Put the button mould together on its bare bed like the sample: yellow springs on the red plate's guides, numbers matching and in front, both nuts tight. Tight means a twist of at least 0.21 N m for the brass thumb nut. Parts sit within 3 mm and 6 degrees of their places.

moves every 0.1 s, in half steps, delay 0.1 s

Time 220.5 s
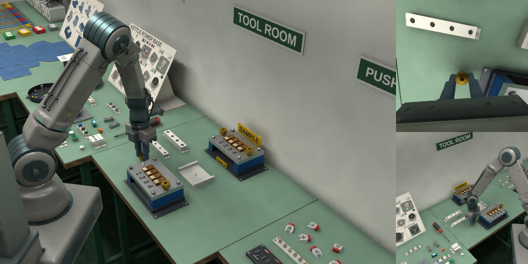C532 R452722569500600499576500435025e440591516

R508434427500490500500
R508446427499490503500e464462423
R507460432498490501500e476474429
R507480449e491488451
R504498471500496500500e501498473
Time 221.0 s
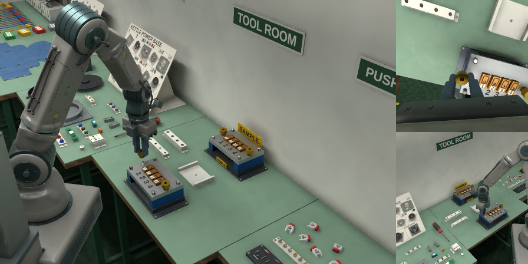C532 R454707550500600499582500442025e432582497

R502504489
hold
hold
R500502500
R502504499e512506497
R502506499e517508493
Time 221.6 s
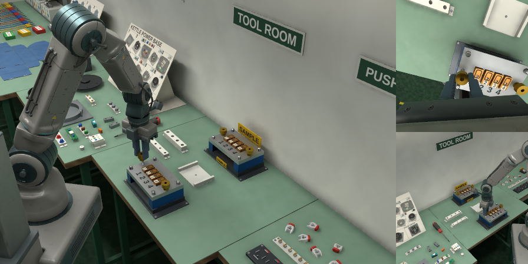C532 R454708548499600499582500443025e434582495

R502508499e517510496
R500510500e513508501
R500510500e511508505
R500510500e506506505
R500514500e507508507
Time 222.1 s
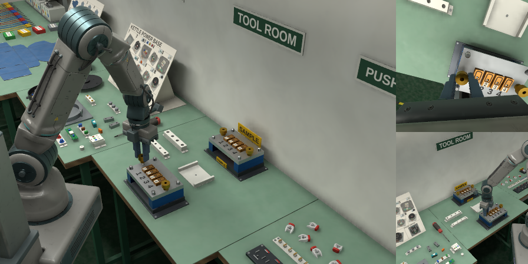C532 R454710548500600499582500443025e436583495

R500514500498500501500e510508508
Re512508507
hold
hold
R500506500
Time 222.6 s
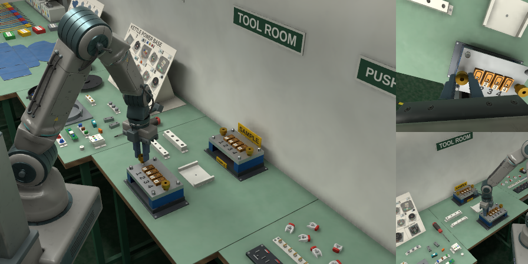C532 R454710548499600499582500443025e436584495

R501496502
hold
R500500500
R500508500
R500514500
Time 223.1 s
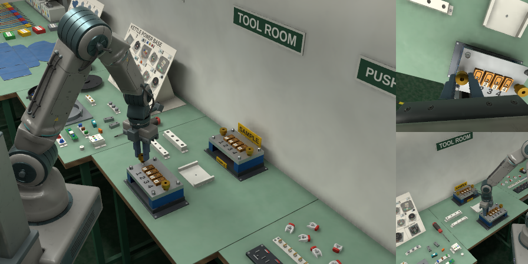C532 R455710548499600498582500443025e437584495

R500512500
hold
hold
R499502498500550500500
R499502498499600498500
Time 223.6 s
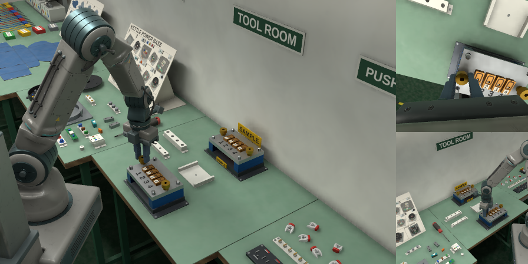C532 R455711548499600499580500440025e437584497

R499502498497618499500
R499502498498620501500
R499502498497622499500
R499502498497622499500
R499502498498622501500
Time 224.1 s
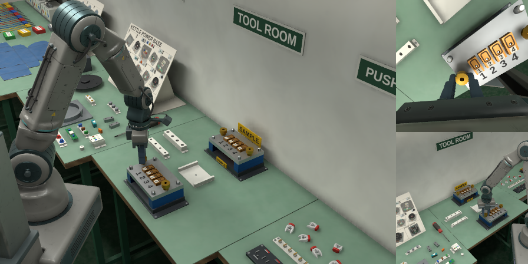C532 R454711548499600500483500401025e429581504

R499502498498622501500
R499502498498622501500
R499502498498622501500
R499502498498620501500
R499502498498620501500
